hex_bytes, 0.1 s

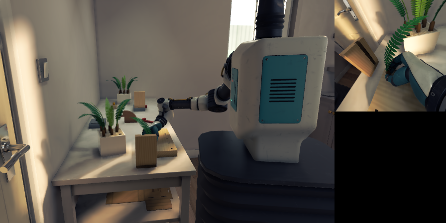R -75 452 1056, 14 62 -77, -99 3 -16, 8, tips 15 34 124, 23 57 126, 7 57 125, -10 40 59, -21 40 54. Base. Camera 1269, 0 26 97, 100 -1 0

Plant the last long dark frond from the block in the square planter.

8108017FE800800800FFF800800800800800800800800800800800800800800800800800800
